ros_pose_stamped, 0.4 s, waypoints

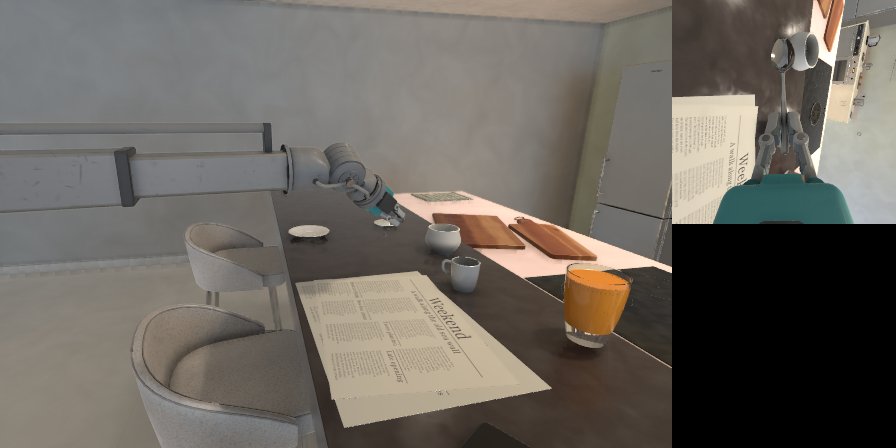R 520 930 135, 10 79 -60, 27 56 78, 7. Camera 933 260 339, -63 73 -27, 75 66 1
pose: {position: {x: 0.5197, y: 0.9302, z: 0.1354}, orientation: {x: -0.143, y: -0.883, z: -0.447, w: 0.015}}
gripper: {position: 0.0071}

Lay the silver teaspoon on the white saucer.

pose: {position: {x: 0.3784, y: 0.9568, z: 0.1122}, orientation: {x: -0.173, y: -0.912, z: -0.317, w: 0.195}}
gripper: {position: 0.0000}
